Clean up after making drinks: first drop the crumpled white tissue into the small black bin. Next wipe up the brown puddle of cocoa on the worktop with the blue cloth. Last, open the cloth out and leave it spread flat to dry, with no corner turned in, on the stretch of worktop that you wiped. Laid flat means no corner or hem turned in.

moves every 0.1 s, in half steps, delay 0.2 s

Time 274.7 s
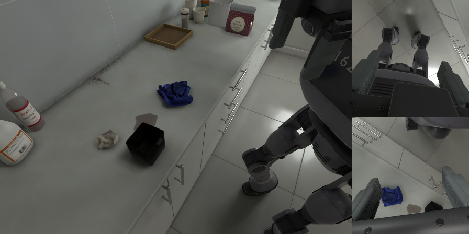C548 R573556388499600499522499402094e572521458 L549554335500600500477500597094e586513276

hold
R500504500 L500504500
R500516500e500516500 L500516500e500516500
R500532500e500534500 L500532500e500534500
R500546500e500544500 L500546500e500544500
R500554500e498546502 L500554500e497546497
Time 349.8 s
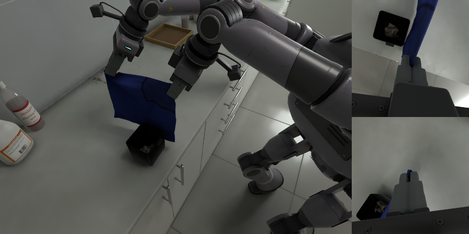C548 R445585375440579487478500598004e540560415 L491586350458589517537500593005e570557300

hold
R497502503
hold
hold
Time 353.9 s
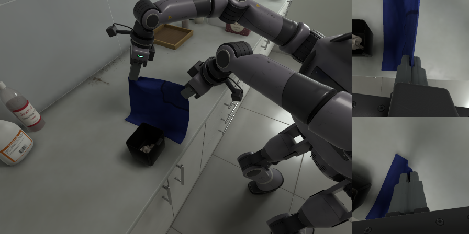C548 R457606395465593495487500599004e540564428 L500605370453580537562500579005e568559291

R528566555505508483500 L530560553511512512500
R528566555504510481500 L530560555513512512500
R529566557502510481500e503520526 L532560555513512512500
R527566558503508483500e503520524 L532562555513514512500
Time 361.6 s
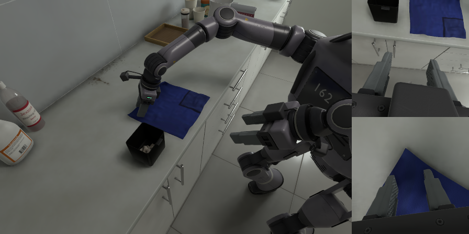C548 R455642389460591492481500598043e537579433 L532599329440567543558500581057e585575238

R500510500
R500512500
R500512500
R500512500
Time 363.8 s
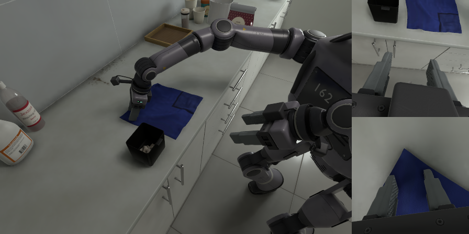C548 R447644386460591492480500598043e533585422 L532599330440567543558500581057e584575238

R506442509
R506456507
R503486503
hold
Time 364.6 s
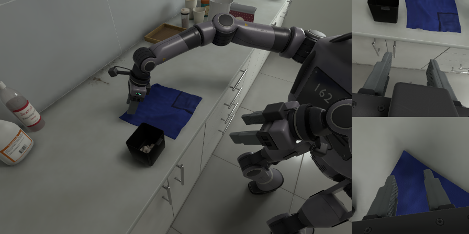C548 R448636387460591492481500598043e534581424 L532599330440567543558500581057e584575238

R570504569507502468466
R578504578509502463500
R578506578506500462500
R566514570506500468500
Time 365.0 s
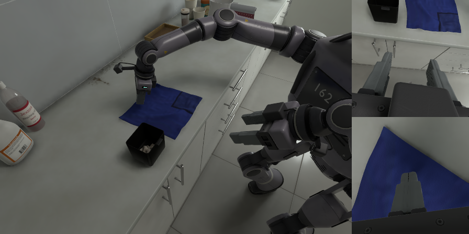C548 R458637398475597496481499598000e536579431 L532599330440567543558500581057e584575238

R550520563505500476500
R533528550503500487500
R519534541
R506526536
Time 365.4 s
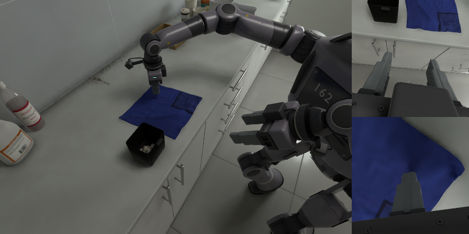C548 R472639413497600500481500598000e539579441 L532599330440567543558500581057e584575238

R498516531500500498500
R495506534
R492502540
R491498545
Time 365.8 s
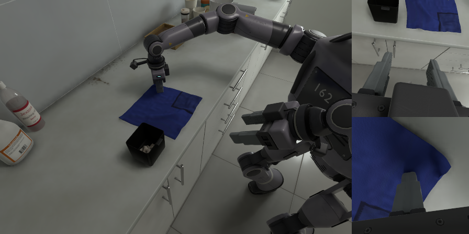C548 R474645421500600500481500598000e541582445 L532599330440567543558500581057e584575238

R491500545
R492500547
R492498547
R491488543
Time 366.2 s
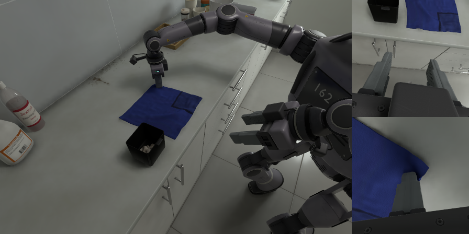C548 R472645430500600500481500598000e542583447 L532599330440567543558500581057e584575238

R491474537500500500512
R498450527e504478499
R506430517502500500528e511462504
R522414508e522454518
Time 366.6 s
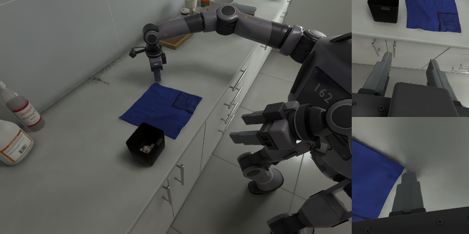C548 R470642439500600500481500598000e542583448 L532599330440567543558500581057e584575238

R536406498500502500538
R545402492
R547400490500500500512
R547404490
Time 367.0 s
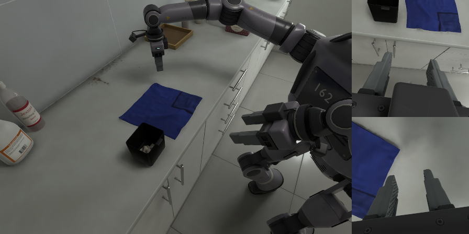C548 R475625441500600500481500598044e546574451 L532599330440567543558499581057e584575238

R545408490
R537426490
R525452495
R512478498
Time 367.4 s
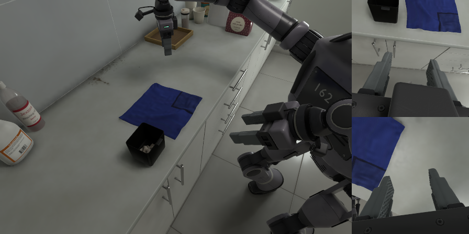C548 R485604439499600500481500598056e553566456 L532599330440567543558500581057e584575238

R504492499
hold
hold
hold
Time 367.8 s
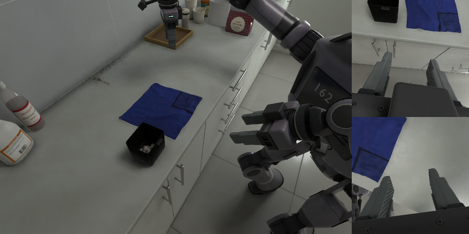C548 R489597438500600500481500598056e555564457 L532599330440567543558500581057e584575238

hold
hold
hold
hold
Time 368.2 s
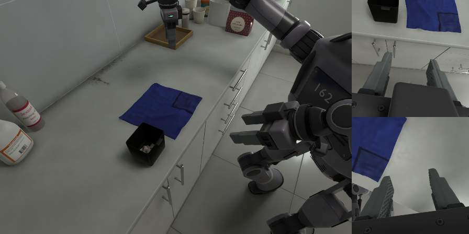C548 R489597438500600500481500598056e555564457 L532599330440567543558500581057e584575238

hold
hold
hold
hold
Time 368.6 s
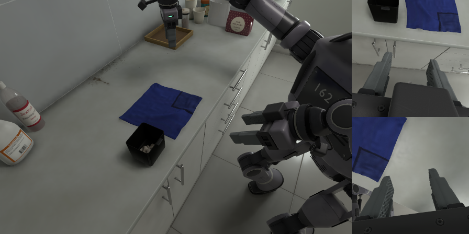C548 R489597438500600500481500598056e555564457 L532599330440567543558500581057e584575238

done
